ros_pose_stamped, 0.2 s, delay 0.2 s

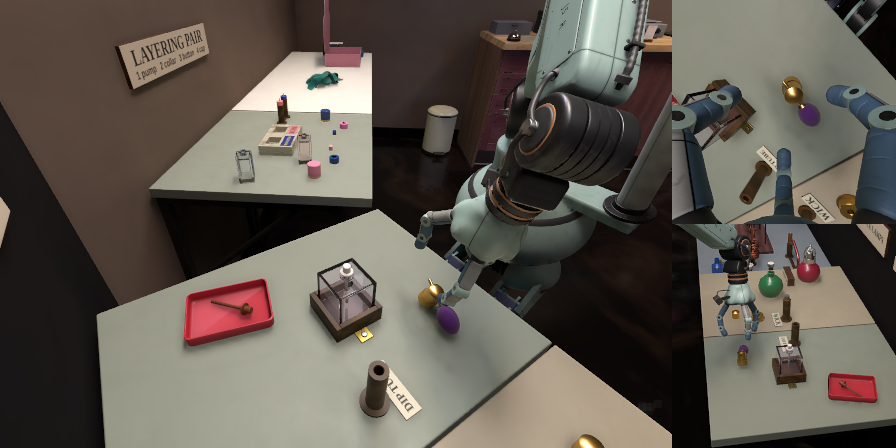R 370 153 112, 2 -35 -94, -21 91 -35, 91, tips 0 -54 147, 47 27 146, -46 27 147. Base. Camera 717 380 473, -43 -68 -59, -85 53 0
pose: {position: {x: 0.3703, y: 0.1529, z: 0.1123}, orientation: {x: 0.106, y: -0.978, z: 0.180, w: 0.009}}
gripper: {position: 0.0914}
thumb: {thumb_x: 0.0000, thumb_y: -0.0539, thumb_z: 0.1465}
index: {index_x: 0.0467, index_y: 0.0267, index_z: 0.1465}
middle: {middle_x: -0.0464, middle_y: 0.0266, middle_z: 0.1466}
base: {forward: 0.0000, left: 0.0000, turn_left: 0.000}

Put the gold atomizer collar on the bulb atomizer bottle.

pose: {position: {x: 0.3641, y: 0.1581, z: 0.0778}, orientation: {x: 0.051, y: -0.976, z: 0.212, w: 0.002}}
gripper: {position: 0.0917}
thumb: {thumb_x: 0.0000, thumb_y: -0.0541, thumb_z: 0.1463}
index: {index_x: 0.0466, index_y: 0.0265, index_z: 0.1463}
middle: {middle_x: -0.0469, middle_y: 0.0268, middle_z: 0.1463}
base: {forward: 0.0000, left: -0.0002, turn_left: 0.000}
